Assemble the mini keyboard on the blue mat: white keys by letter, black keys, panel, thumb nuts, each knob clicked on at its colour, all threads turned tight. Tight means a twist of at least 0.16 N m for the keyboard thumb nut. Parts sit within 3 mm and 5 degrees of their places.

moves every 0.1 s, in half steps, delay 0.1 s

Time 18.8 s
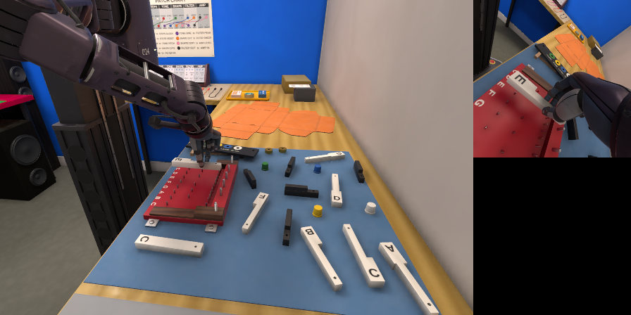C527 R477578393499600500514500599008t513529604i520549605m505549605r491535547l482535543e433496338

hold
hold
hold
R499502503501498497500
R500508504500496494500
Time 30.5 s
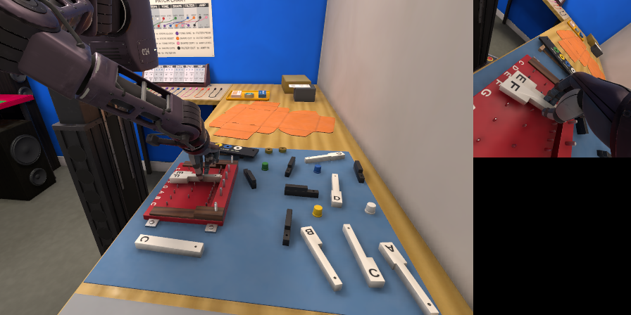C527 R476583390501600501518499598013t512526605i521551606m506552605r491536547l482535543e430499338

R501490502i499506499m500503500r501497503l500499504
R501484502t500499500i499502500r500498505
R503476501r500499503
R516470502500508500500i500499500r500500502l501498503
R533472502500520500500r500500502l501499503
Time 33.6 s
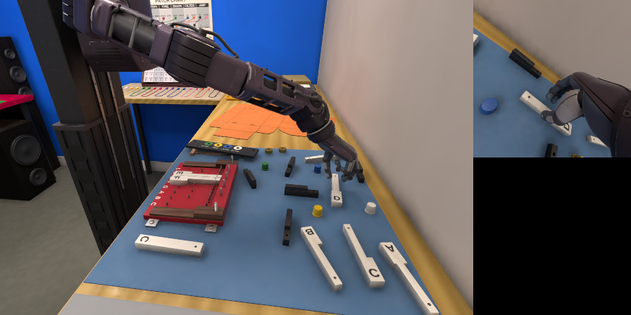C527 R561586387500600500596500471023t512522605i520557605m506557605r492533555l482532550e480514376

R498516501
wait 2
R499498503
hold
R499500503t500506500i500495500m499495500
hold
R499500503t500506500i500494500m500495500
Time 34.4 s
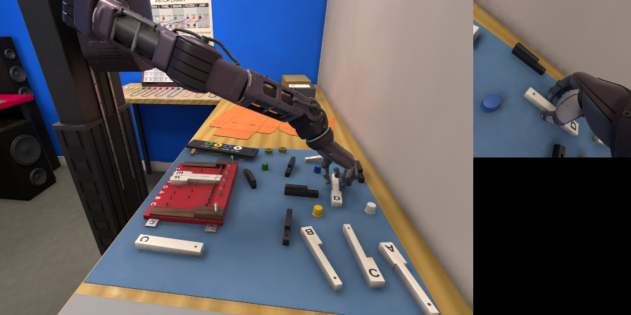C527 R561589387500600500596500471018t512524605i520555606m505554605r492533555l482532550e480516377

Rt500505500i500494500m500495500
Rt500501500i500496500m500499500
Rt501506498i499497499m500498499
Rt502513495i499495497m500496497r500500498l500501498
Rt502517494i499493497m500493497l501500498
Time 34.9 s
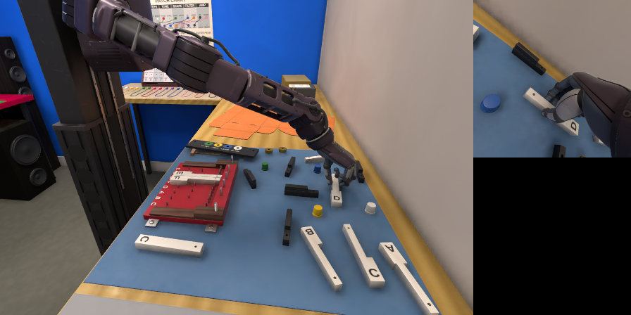C527 R562589388500600500596500471012t512527605i520551606m505551605r492533555l482532550e480516377

R498488501r500500497l501500498
R498466501t502514495i499492497l501500498
R490438502502506499500m499493497r500500498e493460464
R479416506500516500500r500500498l500500498e487448456
R464420507500526500500e486452458
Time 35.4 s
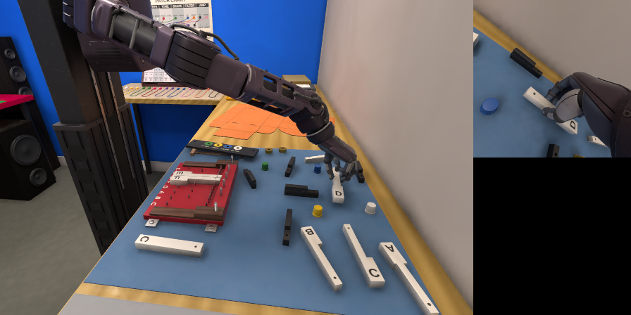C527 R561581388501600500595499469010t512529604i520551605m505551605r492533552l483533547e479510371

R455440511500534500500r500500498l500500498
R447468512500540500500
R447486512500542500500r500501498l500501498
R446494510500540500500e495496491
R448498509501540502500e501490497
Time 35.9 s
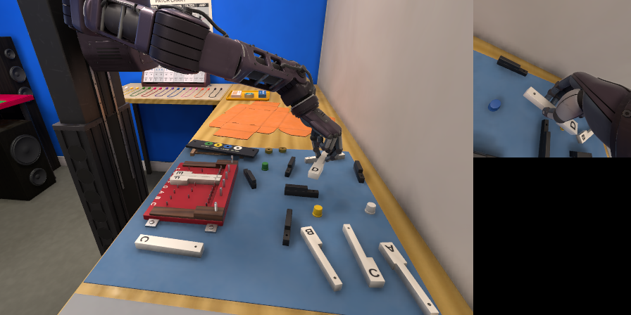C527 R549571390501600500581499441010t512529604i520551605m505551605r492534549l482534544e476505366

R452498510501536502500e504486500
R463500510498528501500r500501499l500501499e506488504
R477498507498516501500e506490504
hold
hold
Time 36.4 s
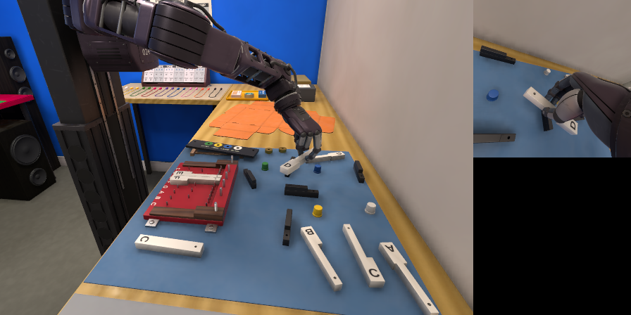C527 R540570391501600500565499424010t512529604i520551605m505551605r492535548l482535543e477503366

Rr499501499
R499498503500500500500
B499501499
B494506492
B484515478
R495496504 B472526463
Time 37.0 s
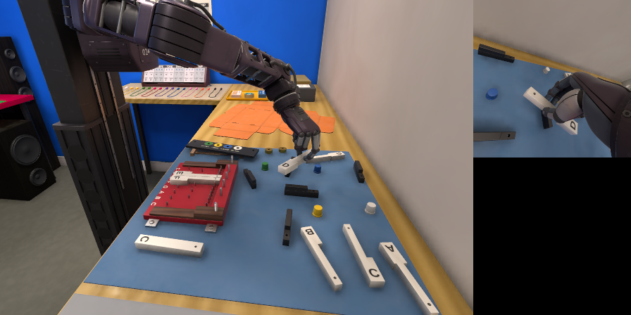C527 R539571390500600500564500423010t512529604i520551605m505551605r491536547l482535542e472503367

B463535452
B459540446
B459540444
B463536449
B470530458
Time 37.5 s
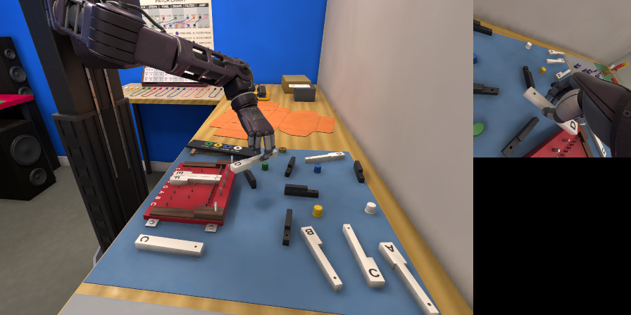C527 R507570390501600499549499413010t512529604i520551605m505551605r491536547l482535542e438503379

B479521471
B490510486
hold
hold
hold
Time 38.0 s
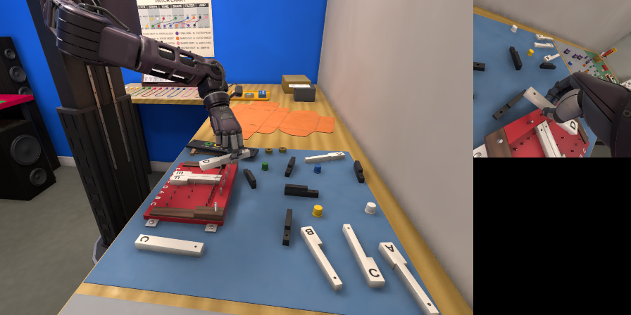C527 R497571390500600500543500410010t512529604i520551605m505551605r491536547l482535542e429503383

hold
hold
hold
hold
hold
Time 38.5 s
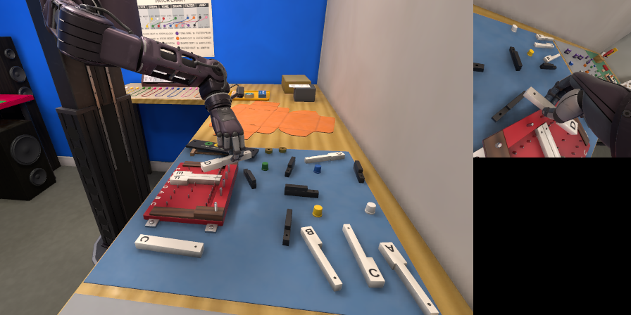C527 R497570391500600500543499410010t512529604i520551605m505551605r491536547l482535542e429503383

R492498506500506500500e503494500
R484498512500514500500e507486502
R473498517500522500500e518462507
R463498520500530500500e527444513
R458498521500536500500e531438519
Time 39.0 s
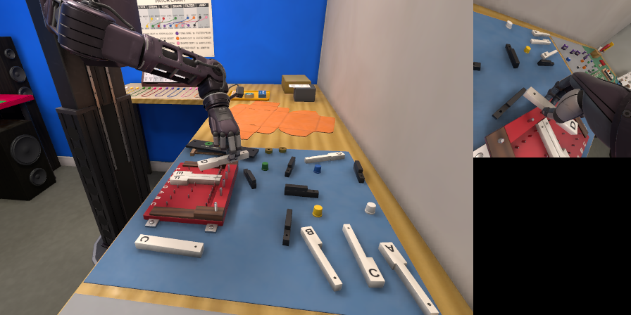C527 R493571393501600500533500406010t512529604i520551605m505551605r491536547l482535542e432496385

R457498522500538503500e532446523
R455500523500538503500
R455506523501538502500
R457518522500536500500
R461532521498534501500
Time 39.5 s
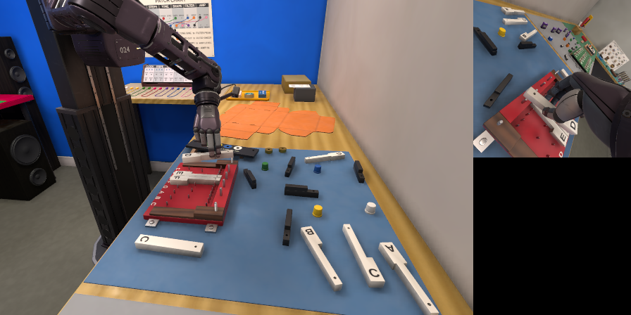C527 R482572398500600500501500400010t512529604i520551605m505551605r491536547l482535542e438488390

R472540516498524501500
R484540509501514502500
R494526505e520496520
Re517484520
hold
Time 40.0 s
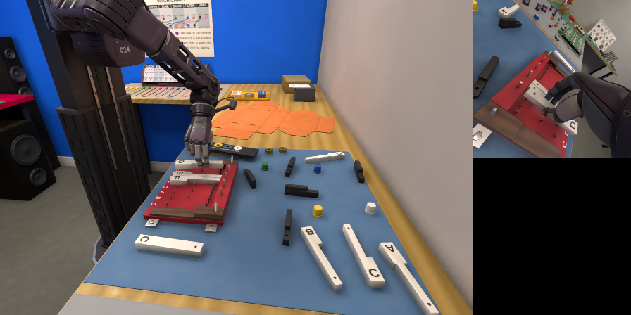C527 R478580400500600500486500401010t512529604i520551605m505551605r491536547l482535542e443489395

hold
R498498501
hold
hold
R500502503498502501500
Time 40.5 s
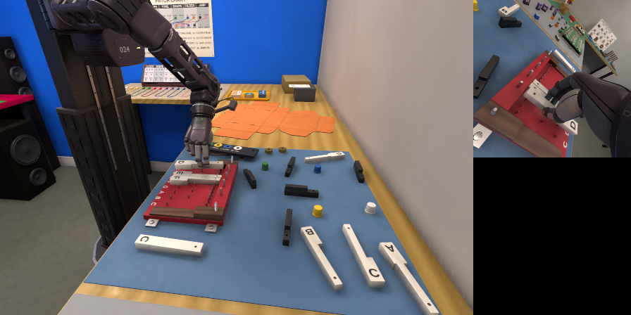C527 R478580400500600500487500401010t512529604i520551605m505551605r491536547l482535542e443489394

R500504503498504501500
R500504503
R500504503500502500500
R500506503
R500510503
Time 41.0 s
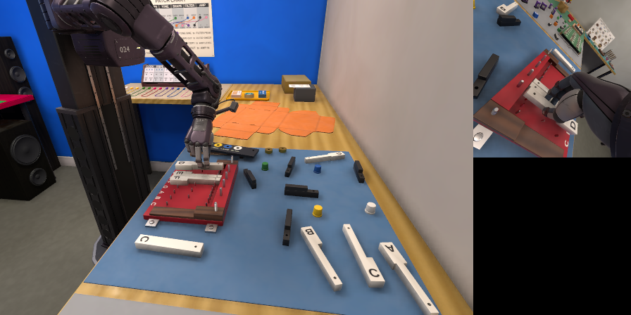C527 R478581400499600500484500401010t512529604i520551605m505551605r491536547l482535542e443490395

R498510501
R498512501500498500500m500492496
R498512501
R500514503
hold
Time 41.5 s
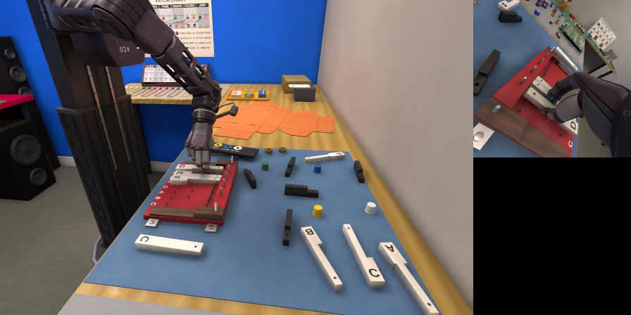C527 R478584400499600500485500401010t513528604i520551605m506551605r491536547l482535542e444493396

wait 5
R497498502
hold
hold
hold
Rt501508498i499496499m499497499
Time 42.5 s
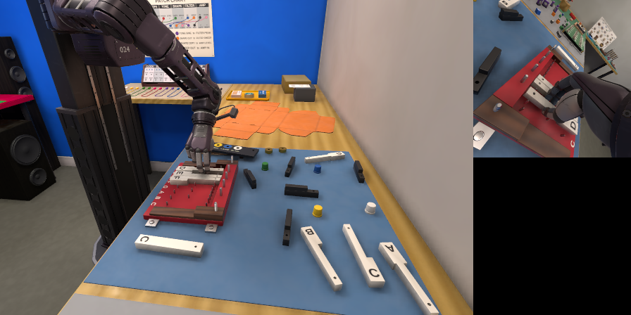C527 R478585400499600500485500401010t513528604i520551605m506551605r491536547l482535542e444493396

R498496501t499500500i500499500m500499500
Rt500498500i500502500m500502500
Rt500496500i500504500m500504500
R500494503
R500490503m500502500r500500501l500500501
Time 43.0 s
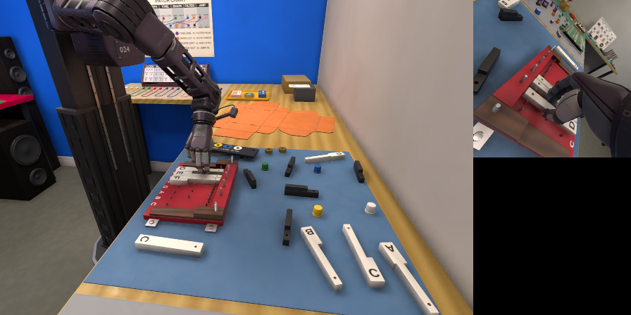C527 R477584400499600500485500401018t513524605i521554605m506555605r491536547l482535542e444493396

R500482503r500500503l500499503
R500474503t500499500r500499503l501498503
R502460503m500501500r500498505l500499503
R510450503500496500500i499501500r500499504e500462500
R538446504499484498500r500500503l500500501
